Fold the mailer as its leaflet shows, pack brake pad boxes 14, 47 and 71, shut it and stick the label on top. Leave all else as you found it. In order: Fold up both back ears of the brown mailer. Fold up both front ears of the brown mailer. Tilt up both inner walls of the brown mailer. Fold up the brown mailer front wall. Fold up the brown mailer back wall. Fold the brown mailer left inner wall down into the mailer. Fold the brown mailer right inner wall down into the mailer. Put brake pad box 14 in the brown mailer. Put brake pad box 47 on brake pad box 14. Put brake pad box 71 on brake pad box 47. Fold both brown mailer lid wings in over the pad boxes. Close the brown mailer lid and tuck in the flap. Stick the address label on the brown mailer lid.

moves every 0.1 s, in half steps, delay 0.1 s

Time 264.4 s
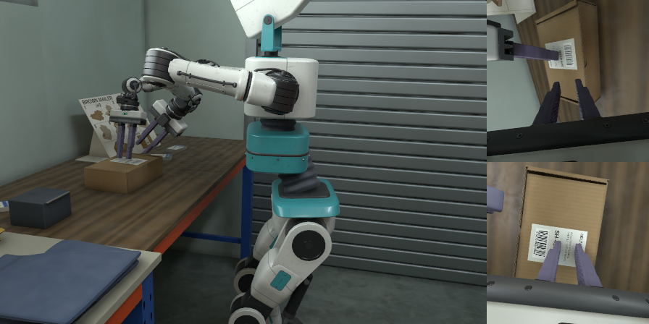C514 R392592640492596474405500531028e462515694 L413577617435574520570568478030e446505535

R562486482 L496474384498490493500
R548508486 L496480384498488496500
R518522493 L496482384498488496500
R504526498 L494484382498488496500
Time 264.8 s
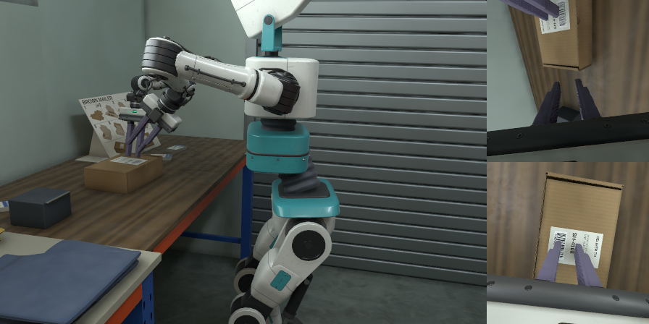C514 R401591638491596474405499531028e466512699 L412571591438577515575564483030e451499512

R501520498 L494484382498488499500e553492404
R500510500 L496482384498488499500
L496484384498488499500
L496486384498488499500
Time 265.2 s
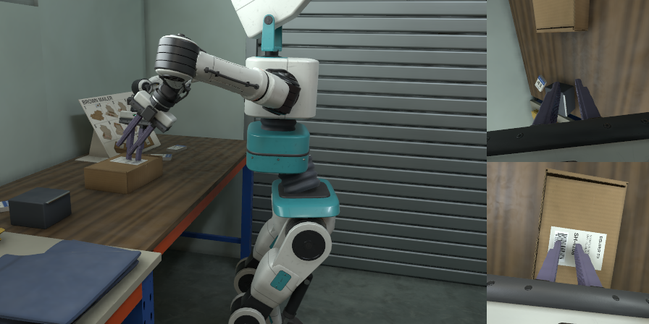C514 R401593637491596474405499531027e466514699 L411567565438578510577563489030e462498489

L495484388498488499500
L495486411500490497500e564510446
L496490436500492497500
L497496465
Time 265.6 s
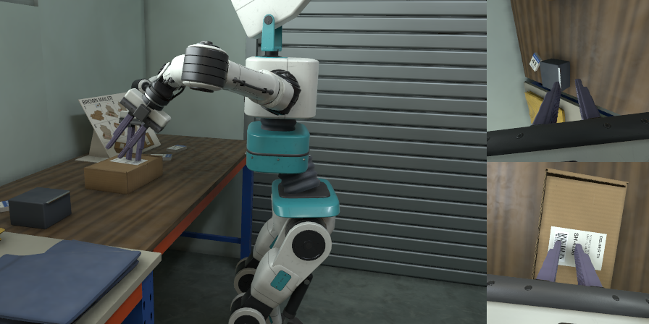C514 R401593637491596474405499531028e466514699 L410564545438578506578562494030e479502472

L498500489
hold
hold
hold
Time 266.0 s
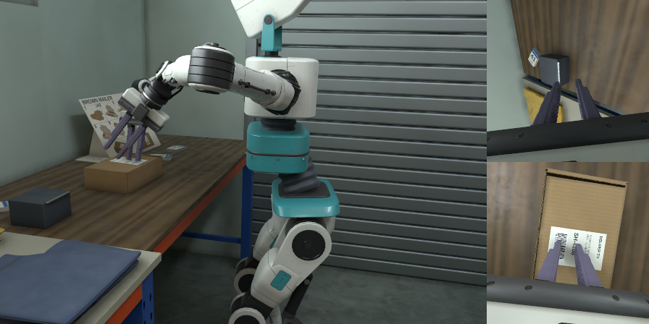C514 R401593637491596474405499531027e466514699 L410563540439579504579562496030e482502469

R502476501
R505442506500500497533
R522420524
R545424547500500500500
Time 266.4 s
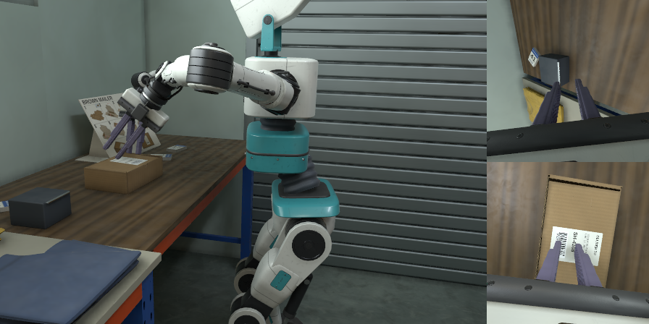C514 R402585638492596474405500531028e467511700 L410563540439579504579561496030e482502470

R557432564
R564440568
R565446570
R564448568
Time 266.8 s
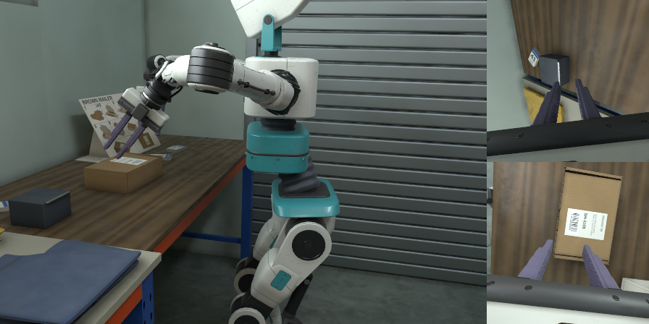C514 R415570652491596474405499531060e480506713 L410563541439579504579562496030e482502470

R552458557
R537472541
R520486520
hold
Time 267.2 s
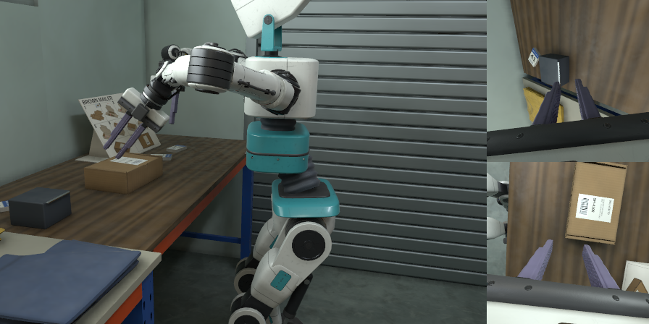C514 R425562663491596474405499531060e493505722 L410563541439579504579562496030e482502470

hold
R500500500
hold
hold
